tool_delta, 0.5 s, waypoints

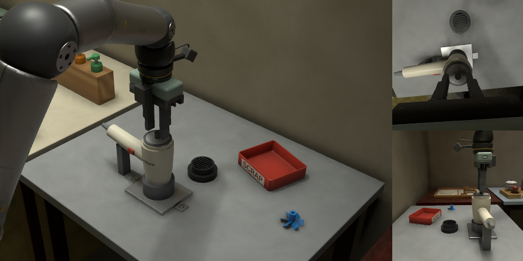R -72 627 972, 0 100 0, 73 0 -69, 34. Camera 804, 1 55 84, 100 -2 0

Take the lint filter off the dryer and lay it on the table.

R500500510500500500474
